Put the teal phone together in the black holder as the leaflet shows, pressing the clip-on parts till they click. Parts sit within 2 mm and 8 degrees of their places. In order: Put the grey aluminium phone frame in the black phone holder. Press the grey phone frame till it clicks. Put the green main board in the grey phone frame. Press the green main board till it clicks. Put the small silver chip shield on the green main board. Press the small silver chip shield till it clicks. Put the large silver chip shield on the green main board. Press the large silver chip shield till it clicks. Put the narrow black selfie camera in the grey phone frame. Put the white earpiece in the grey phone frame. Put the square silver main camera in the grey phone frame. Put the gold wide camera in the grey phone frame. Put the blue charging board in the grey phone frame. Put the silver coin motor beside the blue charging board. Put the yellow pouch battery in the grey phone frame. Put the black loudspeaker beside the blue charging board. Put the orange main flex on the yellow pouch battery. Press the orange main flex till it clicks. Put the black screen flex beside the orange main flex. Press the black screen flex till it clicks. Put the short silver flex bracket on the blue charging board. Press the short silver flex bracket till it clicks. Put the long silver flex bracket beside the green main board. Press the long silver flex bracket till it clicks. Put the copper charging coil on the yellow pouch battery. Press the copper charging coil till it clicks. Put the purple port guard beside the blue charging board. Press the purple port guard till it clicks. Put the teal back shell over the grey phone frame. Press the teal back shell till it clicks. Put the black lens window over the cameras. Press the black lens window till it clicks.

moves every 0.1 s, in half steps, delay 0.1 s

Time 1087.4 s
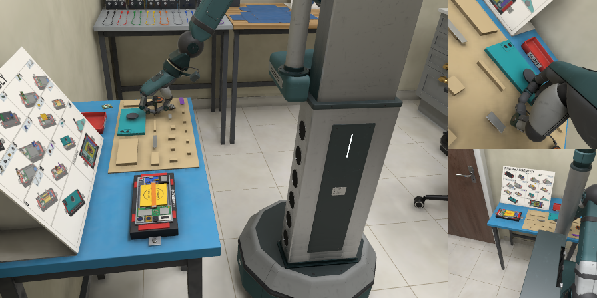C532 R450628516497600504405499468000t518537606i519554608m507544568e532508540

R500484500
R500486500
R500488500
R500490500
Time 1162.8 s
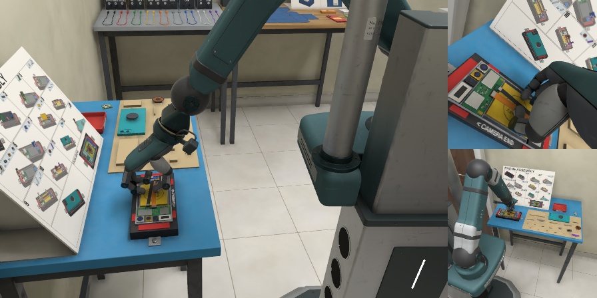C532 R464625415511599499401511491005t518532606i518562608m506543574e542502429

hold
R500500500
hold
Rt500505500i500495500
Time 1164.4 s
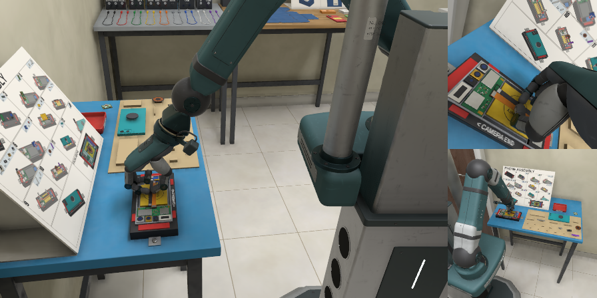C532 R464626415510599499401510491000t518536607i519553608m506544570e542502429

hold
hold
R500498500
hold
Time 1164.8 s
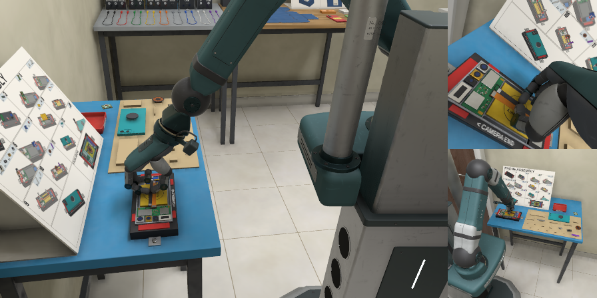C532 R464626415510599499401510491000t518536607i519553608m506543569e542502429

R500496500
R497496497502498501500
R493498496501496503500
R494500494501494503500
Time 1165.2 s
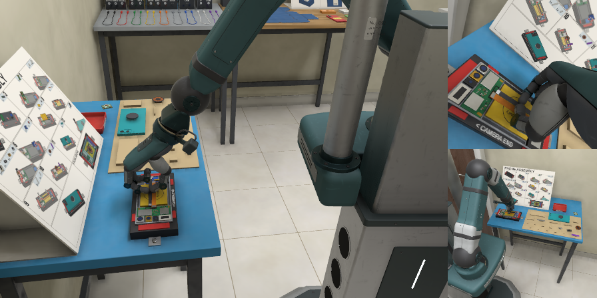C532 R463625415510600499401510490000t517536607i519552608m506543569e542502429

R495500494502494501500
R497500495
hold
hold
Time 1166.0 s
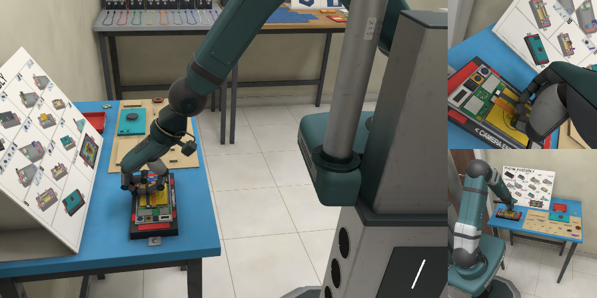C532 R462625414509600501401509488000t517536607i519552608m506543569e542502428

hold
R501500503496506499500
R501502503495510496500
R502502501495508496500
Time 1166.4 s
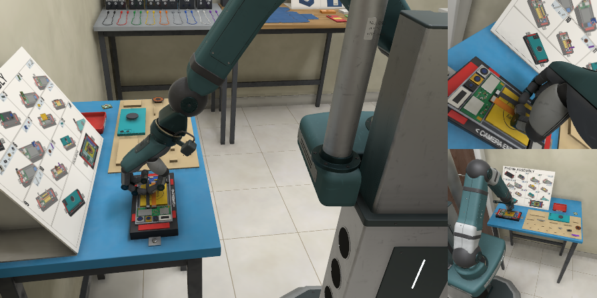C532 R463625414510600499401510490000t517536607i519552608m506543569e542502428

R502502501
R500502500
hold
hold
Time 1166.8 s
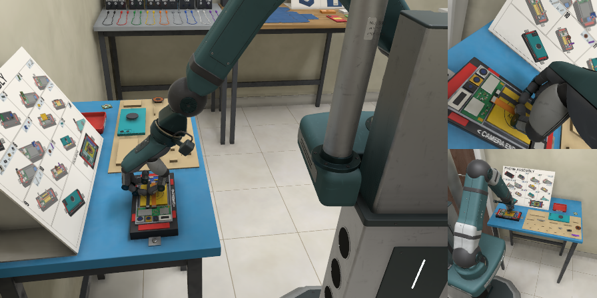C532 R463626414511599497401511493000t517536607i519552608m506543569e541503428

hold
R502500501
hold
hold
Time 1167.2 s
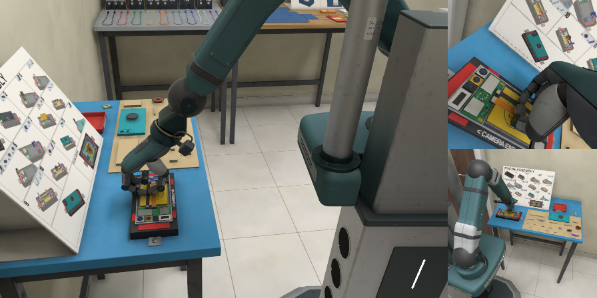C532 R463626414511599498401511493000t517536607i519552608m506543569e541503428

R500500500500500500500i500499500
Rt500501500
Rt500499500i500501500
Rt500496500i500503500
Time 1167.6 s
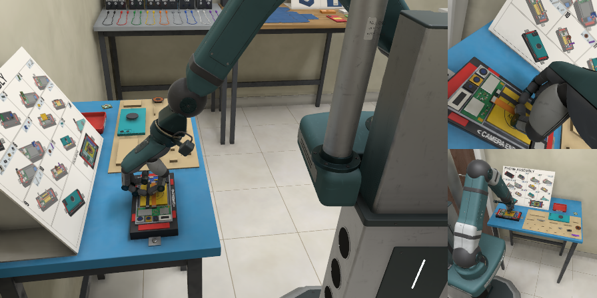C532 R463626414511599498401511493000t517536607i519552608m506543569e541503428

Rt500494501i499506500
Rt500497500i499508500m500500502
Ri499508500
Rm500500502
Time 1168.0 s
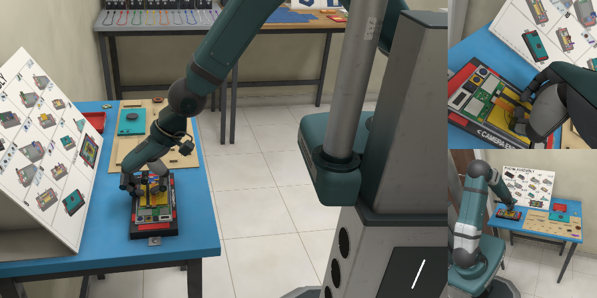C532 R463626414511599498401511493005t517532607i518559608m506543570e541503428

Ri499502500m500500502
Ri500499500m500500502
Ri500499500m500500502
Rm500500502
Rm500500502
hold
R500494500
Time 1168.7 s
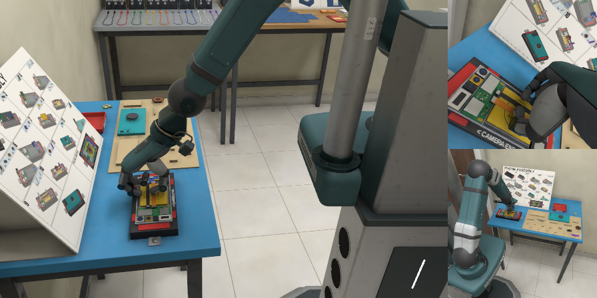C532 R463626414511599498401511493006t517532607i518562608m506543574e541503428

R502490501499500502500t500505500i500495500
R503490503501496509500
R506496506504494514500i500495500
R506498508504494514500i500495500
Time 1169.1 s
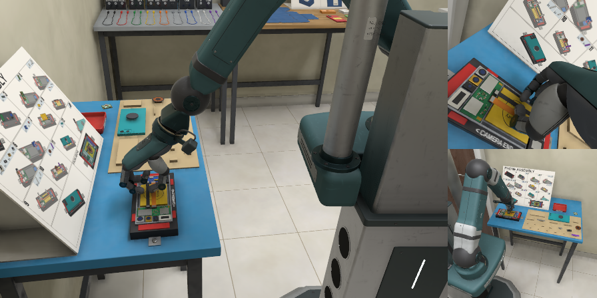C532 R463624414507600498401507491000t517536607i518558608m506543574e542502428

R505500506503494511500i500495500
R501504503t500501500i501495500
R500508500t500502500
R502512501t500504499
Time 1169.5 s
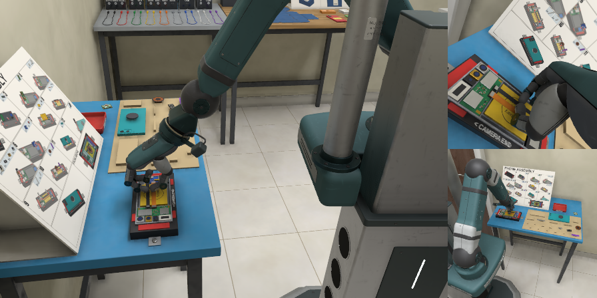C532 R463625415501600500401501488000t517537607i519553608m506543574e543501429

R504516501499500502500t500505499
R506518502t501502500
R506520502t501501499i500498500m500500499
R506524502t501506496i501493497m500500497
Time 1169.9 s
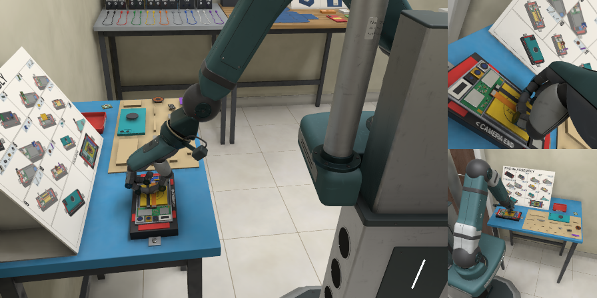C532 R463626415499600500401499488000t517540606i520552607m506543574e542502429

R508526502t502511493i502489494
R508524502501500496500t502514492i502488493m500500497
Ri502488494m500500497
R506514502t502512494m500500497
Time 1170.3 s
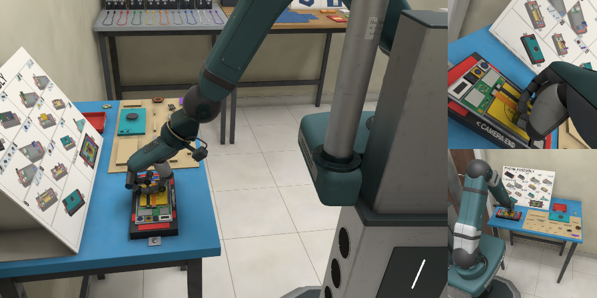C532 R463626415499600500401499488000t517540604i520551605m506543571e542502429

R504504501m500500497
R502496501m500500497
R500488500t502512493m500500497
Rm500500497
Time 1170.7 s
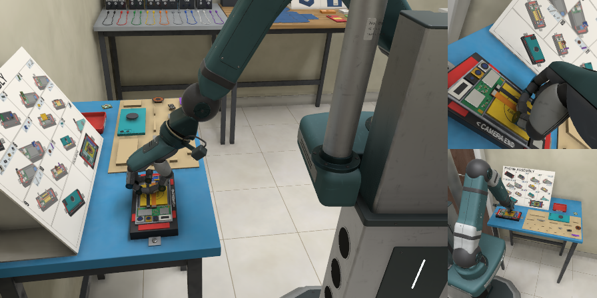C532 R463626415500600500401500488000t517540605i520550607m507543567e542502429

R499494502t502514492i502488492m500500497
Rt502510495i502491495m500500497
Rt501505498i501496498m500500497
Rt500500499i500500499m500501498
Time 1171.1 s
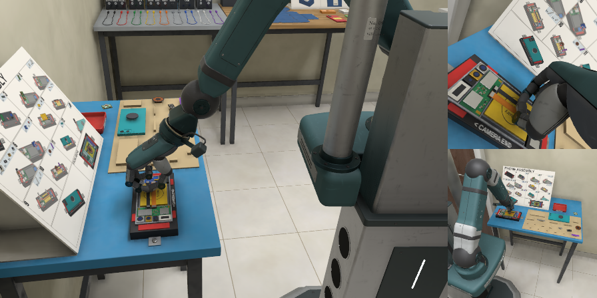C532 R463625415500600500401500488000t517540606i519550607m507543563e543501429

R502502501i500500499m500502500
R502504501m500501503
R502508501m500500504
R501510503m500499504
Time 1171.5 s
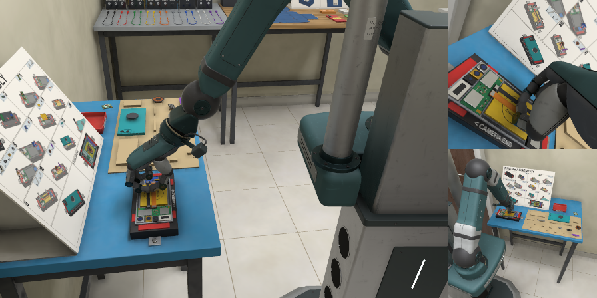C532 R463625415500600500401500488000t517539606i519551607m507545563e543501429

R501510503m500499503
R504508501
R502508501i500500501
Rt501501500m500500501
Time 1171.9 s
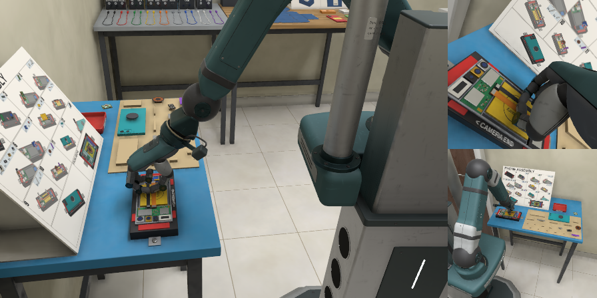C532 R463626416500600500401500488000t517539605i520551606m507544567e542502429

R500508500
hold
R500506500
R500508500
R502512501
R503516503
R505520504
R505522504t500504499i500499501m500500501
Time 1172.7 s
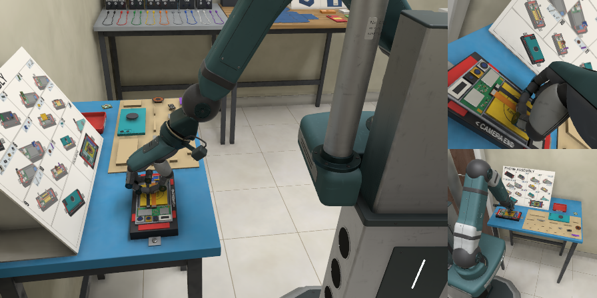C532 R463626415499600500401499488000t517539605i520550605m507544568e542502429

R505522504t501509496i501494498m499500500
Rt502513493i502490495m500501498
R504512501i502489494m500500497
R504502499i502489495m500500497
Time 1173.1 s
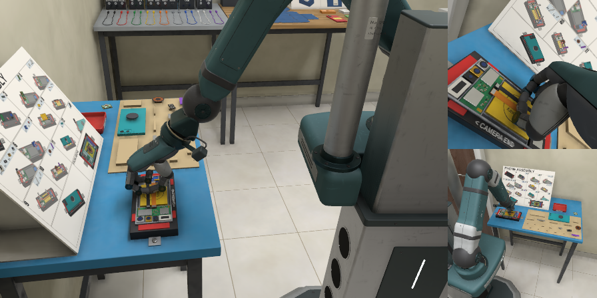C532 R463627416499600500401499488000t518540604i520551605m506544567e542502429

R500494500t502512494m500500497
R500488500m500501498
R500488500t502513493m500501498
Ri502489493
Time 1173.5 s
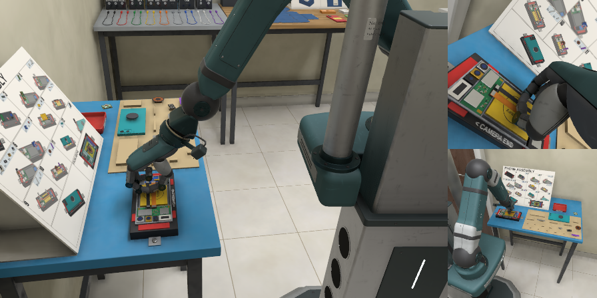C532 R463625415500600500401500488000t517540605i520550606m506544564e543501429

hold
Rt502509495i502492495m500501498
R499500502t501504497i501496498m500501497
R498496506501502496500t500500499i500501500
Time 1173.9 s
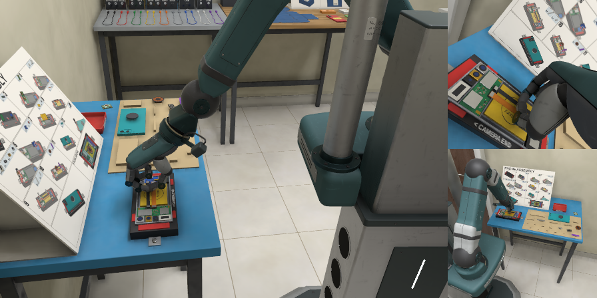C532 R463624415500600500401500488000t517540606i519550607m506546562e543501429

R499492510501502490500t500500499m500500501
R498490518501504484500t500497500i499504501m500499504
R498494527502506480500t500492501i499511501m500498507
R497498530503506478500t500488502i498515501m500498511
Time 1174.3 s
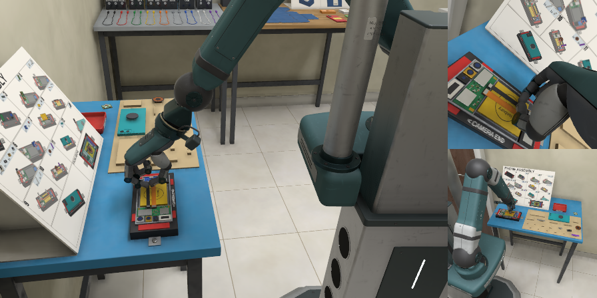C532 R463623418509600501401509490000t517538605i519553607m506545563e543501430

R497498529502506480500m500500508
R497498522500506485500t500495500m500500506
R500500515500504492500m500500503
R500506506i500500499
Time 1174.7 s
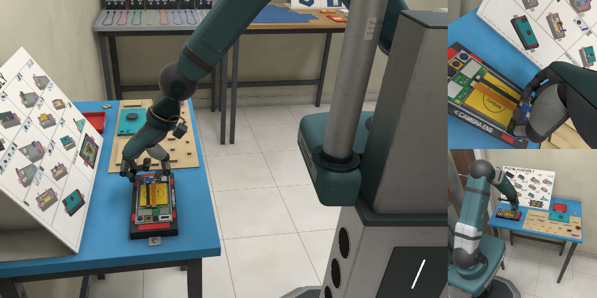C532 R463623423521598501402521495013t517528607i518567608m506544573e542502432

R499510504501500498500i500499500
R499510502t501501500i500499500
R502508501
Rt500501500
